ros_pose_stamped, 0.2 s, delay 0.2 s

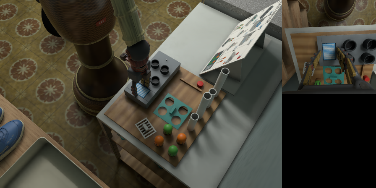R 604 -79 84, -1 0 -100, -22 98 0, 60. Camera 1053 -411 1067, -38 28 -88, 64 76 -3
pose: {position: {x: 0.6036, y: -0.0791, z: 0.0843}, orientation: {x: 0.108, y: -0.994, z: -0.001, w: 0.007}}
gripper: {position: 0.0603}

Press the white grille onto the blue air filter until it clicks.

pose: {position: {x: 0.6048, y: -0.0801, z: 0.0984}, orientation: {x: 0.106, y: -0.994, z: 0.000, w: 0.006}}
gripper: {position: 0.0611}
